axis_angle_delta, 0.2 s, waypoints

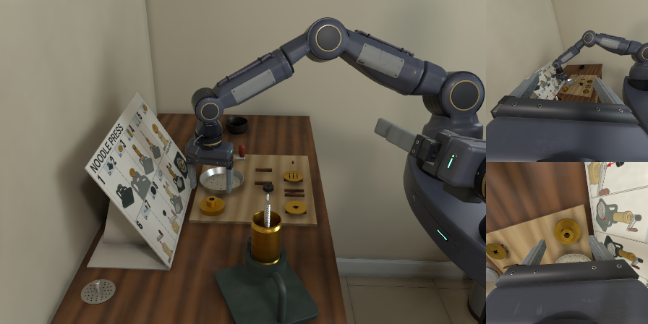R 649 -239 85, -1 0 -100, 93 -36 0, 86. L 391 256 458, 27 -96 -7, -92 -24 -31, 110. Base. Camera 689 776 731, -11 -86 -50, -99 12 0

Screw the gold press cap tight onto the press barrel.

right position: 0.0 0.0 -1.3
left position: 0.0 0.0 0.0
base: 0.0 0.0 0.0
